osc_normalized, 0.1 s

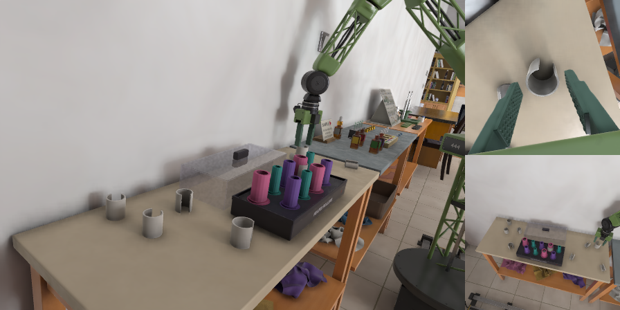R 785 -254 52, 0 0 -100, -95 -31 0, 59. Base. Camera 1486 743 332, -36 -89 -29, -93 34 11

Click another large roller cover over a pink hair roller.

[-0.001, 0.000, -0.054, 0.000, 0.000, 0.000, -0.13, 0.000, 0.000, 0.000]
